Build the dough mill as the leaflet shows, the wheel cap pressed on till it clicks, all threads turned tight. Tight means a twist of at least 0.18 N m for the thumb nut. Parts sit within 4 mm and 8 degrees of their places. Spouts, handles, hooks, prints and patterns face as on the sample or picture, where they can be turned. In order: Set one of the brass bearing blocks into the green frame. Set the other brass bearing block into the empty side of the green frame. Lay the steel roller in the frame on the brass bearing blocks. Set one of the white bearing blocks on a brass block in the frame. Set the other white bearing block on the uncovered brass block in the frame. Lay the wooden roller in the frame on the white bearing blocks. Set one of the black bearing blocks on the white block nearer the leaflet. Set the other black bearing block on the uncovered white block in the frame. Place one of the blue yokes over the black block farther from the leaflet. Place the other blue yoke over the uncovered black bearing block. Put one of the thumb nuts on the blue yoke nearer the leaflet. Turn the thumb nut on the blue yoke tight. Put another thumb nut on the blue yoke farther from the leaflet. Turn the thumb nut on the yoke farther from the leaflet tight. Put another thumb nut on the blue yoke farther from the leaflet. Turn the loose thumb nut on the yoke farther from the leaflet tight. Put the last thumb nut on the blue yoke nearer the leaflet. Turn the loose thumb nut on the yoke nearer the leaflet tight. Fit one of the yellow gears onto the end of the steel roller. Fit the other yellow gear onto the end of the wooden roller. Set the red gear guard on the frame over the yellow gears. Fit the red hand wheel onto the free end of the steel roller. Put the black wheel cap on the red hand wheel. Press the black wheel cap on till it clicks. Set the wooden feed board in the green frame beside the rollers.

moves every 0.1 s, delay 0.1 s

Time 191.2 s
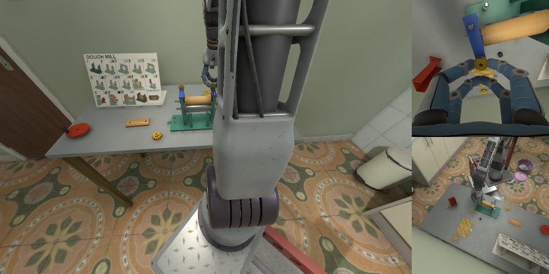C547 R511571403504599516402500522018t518484645i518518646m482505645r482496645e516470307 E449547

R505500496500556500500
R505500495500557500500
R504500494500559500500
R503500493500562500500
R501500492500563500500
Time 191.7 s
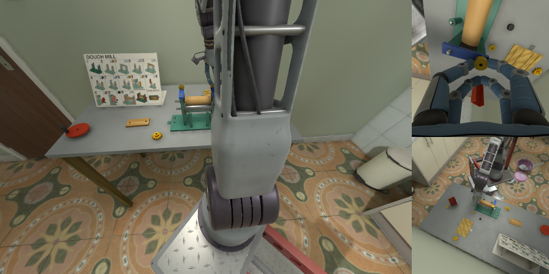C547 R514571400516599506466500594018t518484646i518518646m482505645r482496645e514471310 E449547

R499500492500564500500
R497500493500564500500
R496500493500564500500
R495500495500563500500
R494500496500563500500
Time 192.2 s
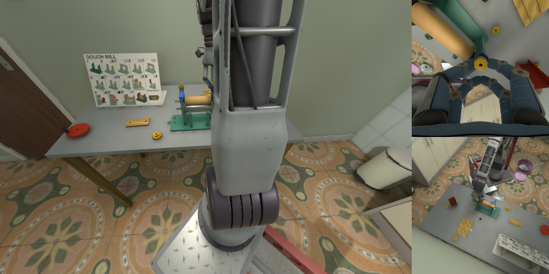C547 R513571396512598488569500572018t518484646i518518646m482505645r482496645e514474316 E449547

R493500497500563500500
R493500499500563500500
R493500501500564501500
R493500502500564501500
R494500504500564500500
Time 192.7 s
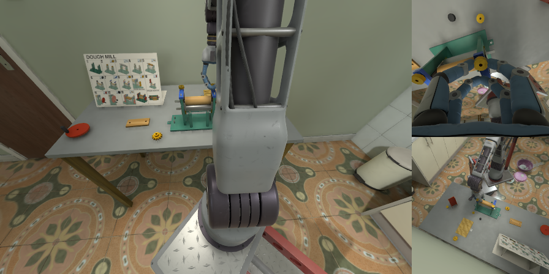C547 R508571395494598483595500470018t518484646i518518646m482505645r482496645e516474318 E449547

R494500505500563500500
R496499506500563500500i499456472
R497499507500563500500i499456472
R499500505500546500500t501531482i499456471
R500500502500522500500i499456471
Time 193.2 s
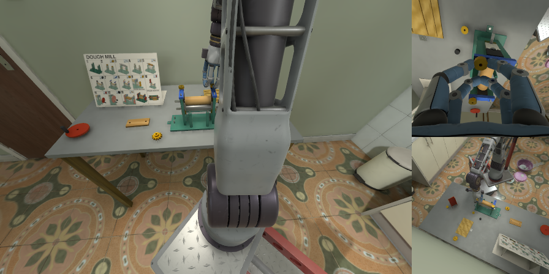C547 R506571398483598496518500402018t518484646i518518646m482505645r482496645e517473315 E449547

Ri498456472
R500500500i498457472
Rt500524488i499463479
Rt500488500i500505499
Rt500483499i500510499
Rt500482499
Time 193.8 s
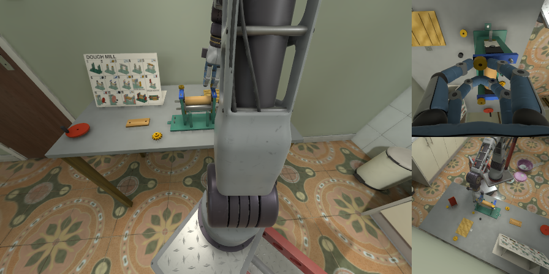C547 R506571399482598498508499400024t519479645i518520645m482505645r482496645e517472314 E449547

Rt500494500i500510500
Rt500505501i500501501
Rt499508502i500497502
Rt499506501
hold
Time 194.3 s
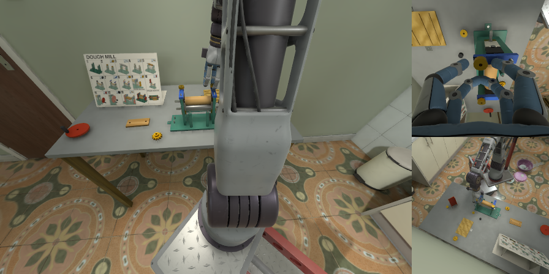C547 R506571399483598498508500400037t519473646i518527646m482505645r482496645e517472314 E449547

hold
Ri500499500
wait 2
R501500497500477500500
R502500494500454500500
R503500493500442500500
R503500494500441500500
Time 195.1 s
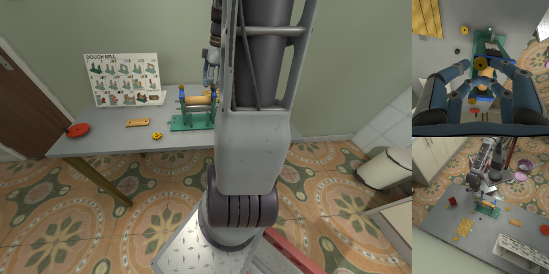C547 R506571397484598493538500407033t518475646i518525647m482505645r482496645e517473315 E449547

R505500495500441500500
R506500496500441500500
R507500497500441500500
R507500499500441500500
R508500500500441500500
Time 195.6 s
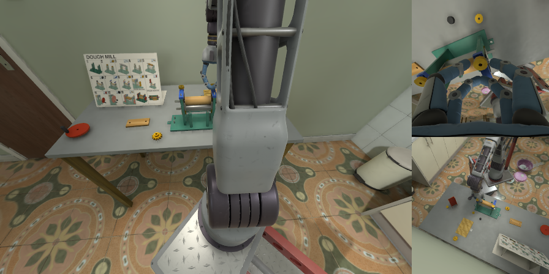C547 R509571395497598483599500485033t518475646i518525647m482505645r482496645e516474318 E449547

R508500502500441500500
R506500503500441500500
R505500505500441500500
R505500506500441500500
R504500507500441500500
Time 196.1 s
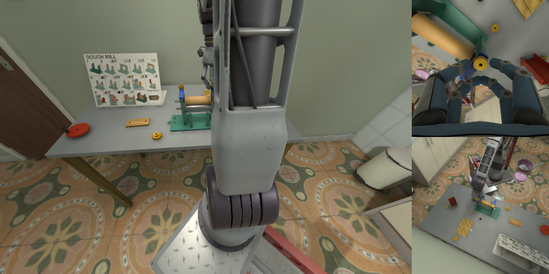C547 R513571396513599489564500577033t518475646i518525647m482505645r482496645e514474317 E449547

R502500507500441499500
R500500507500440499500
R499500507500440500500
R498499507500441500500
R496500506500442500500
